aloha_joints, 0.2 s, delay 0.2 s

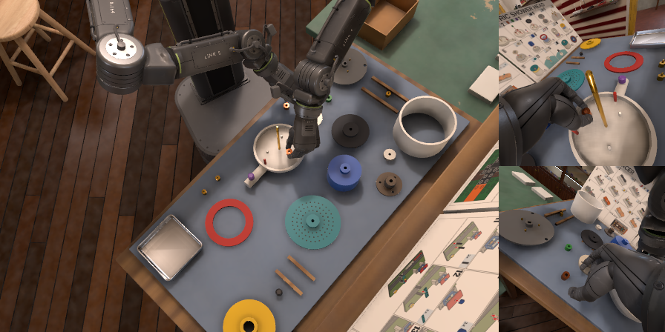R joints 97 17 -115 114 46 -51 95, 442 75 909, -9 16 -98, 90 44 -1, 24, tips 12 14 104, 12 65 105, 5 36 62, -8 34 55, -18 33 50. L joints 90 24 -108 85 70 -33 64, 598 -17 914, -11 -34 -93, -95 30 0, 5, tips 13 -26 104, 14 -48 106, 5 -38 53, -8 -35 47, -18 -35 43. Torso joints 715. Base. Camera 983 -206 1904, -37 8 -92, 45 89 -11
[1.572, 0.418, -1.889, 1.476, 1.226, -0.580, 1.118, 0.06, 0.013, -0.026, 0.104, 0.014, -0.048, 0.106, 0.005, -0.038, 0.053, -0.008, -0.035, 0.047, -0.018, -0.035, 0.043, 1.699, 0.297, -2.010, 1.986, 0.805, -0.884, 1.665, 0.29, 0.012, 0.014, 0.104, 0.012, 0.065, 0.105, 0.005, 0.036, 0.062, -0.008, 0.034, 0.055, -0.018, 0.033, 0.050, 0.715, 0.000, 0.000, 0.000]

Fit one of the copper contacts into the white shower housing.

[1.567, 0.417, -1.889, 1.469, 1.233, -0.572, 1.106, 0.00, 0.015, -0.038, 0.100, 0.015, -0.036, 0.101, 0.005, -0.038, 0.053, -0.008, -0.035, 0.048, -0.018, -0.034, 0.044, 1.679, 0.231, -2.009, 1.934, 0.791, -0.882, 1.669, 0.29, 0.012, 0.014, 0.104, 0.012, 0.064, 0.105, 0.005, 0.036, 0.062, -0.008, 0.034, 0.055, -0.017, 0.033, 0.049, 0.715, 0.000, 0.000, 0.000]
